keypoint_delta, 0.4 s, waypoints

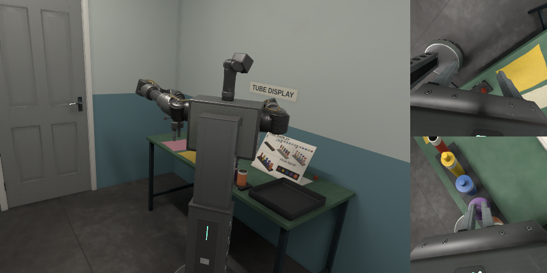R 244 688 1719, -12 89 44, 97 0 26, 14. L -157 605 1883, 0 100 0, 25 0 97, 88. Base. Camera 1636, 2 30 95, 100 -7 0

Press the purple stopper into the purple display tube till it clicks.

R500505499506500502493500498 L500500500
